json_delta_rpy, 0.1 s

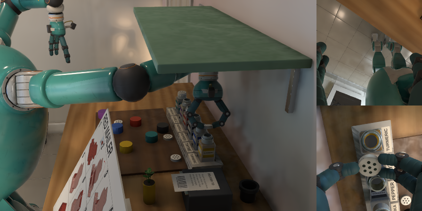R 474 -537 126, -18 -23 -96, -82 57 1, 25, tips 0 -22 129, 12 20 131, -12 21 131. L 321 196 219, 0 0 -100, 0 -100 0, 126, tips 0 75 145, 12 -74 147, -12 -74 147. Base. Camera -227 -1214 617, 55 73 -40, 80 -60 0

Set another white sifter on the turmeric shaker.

{"right": {"position": {"x": -3.3, "y": -3.4, "z": -0.4}, "grip": 0.09}}
